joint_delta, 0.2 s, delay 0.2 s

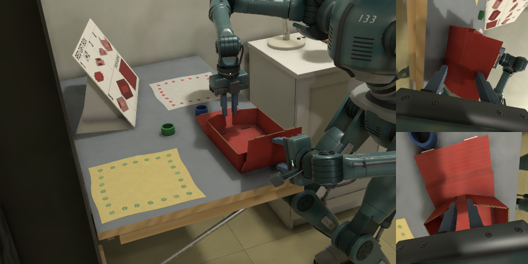R joints 99 42 -106 110 -87 79 -17, 425 -162 845, 1 -1 -100, -100 10 -1, 22. L joints 50 54 -59 89 137 -67 5, 457 146 861, -10 -93 -35, -4 -35 94, 59. Torso joints 301. Base. Camera 1049 950 1488, -36 -79 -49, -89 45 -7

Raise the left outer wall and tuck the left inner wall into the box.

R491498496498497490498504 L506489497520488520526500 B500500500
